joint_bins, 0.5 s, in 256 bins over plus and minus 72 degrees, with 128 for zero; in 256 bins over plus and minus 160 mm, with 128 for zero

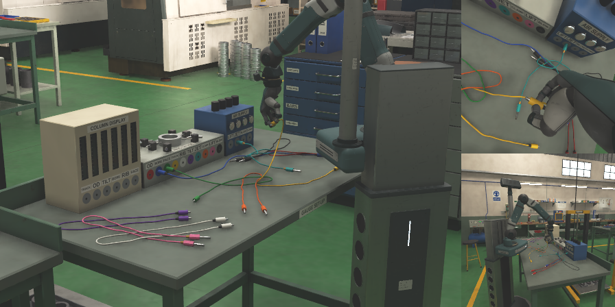R joints -42 16 117 51 26, 315 270 155, -62 -22 -75, 73 20 -66, 1, tips 18 35 106, 19 55 108, 7 46 63. Torso joints 665. Base. Camera -1985 1042 767, 93 -24 -28, -26 -97 0

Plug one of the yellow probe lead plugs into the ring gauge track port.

122 123 136 109 197 0 128 128 128 128 128 128 128 128 128 128 128 128 128
